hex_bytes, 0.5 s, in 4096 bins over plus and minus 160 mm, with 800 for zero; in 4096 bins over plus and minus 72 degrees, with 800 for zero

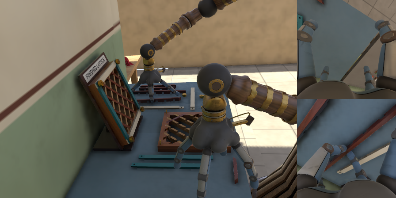R -41 690 1491, 0 100 0, -5 0 -100, 6, tips 0 -13 178, 149 0 155, 0 13 178, -149 0 155. L 136 543 641, 0 100 0, 89 0 -46, 195, tips 0 110 179, 110 0 179, 0 -110 179, -110 0 179. Base. Camera 713, -4 42 91, 100 9 0

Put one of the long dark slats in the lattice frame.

81981A687800800800FFF800800800800800800800800800800800800800800800800800800000800800800800800800800800800800800800800800800
